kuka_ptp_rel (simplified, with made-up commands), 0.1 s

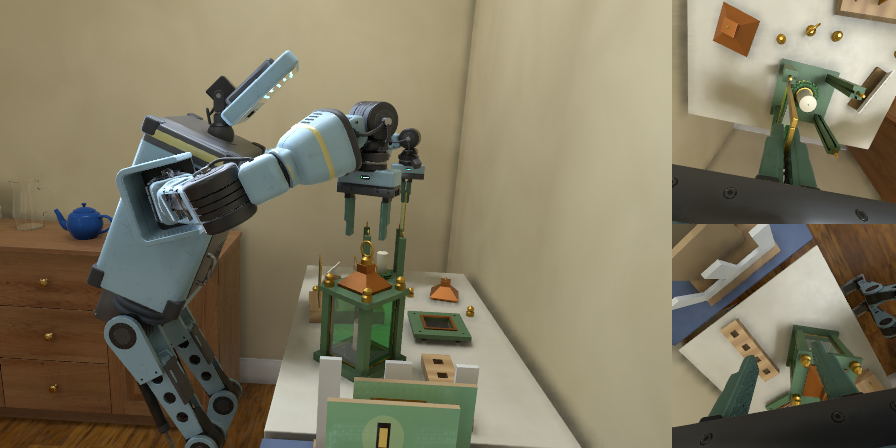R joints 129 61 -79 92 99 -115 145, 476 -399 389, 0 0 -100, -93 36 -1, 56. L joints 124 35 -91 49 -87 101 -76, 635 371 316, 0 0 -100, -100 0 0, 4. Torso joints 447. Base. Camera 439 -1313 622, -2 97 -24, 100 4 5

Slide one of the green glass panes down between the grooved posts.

L: PTP_REL {A1 -0.56, A2 0.23, A3 -0.01, A4 0.60, A5 -0.06, A6 -0.57, A7 0.34}
L: GRIP(0.0)
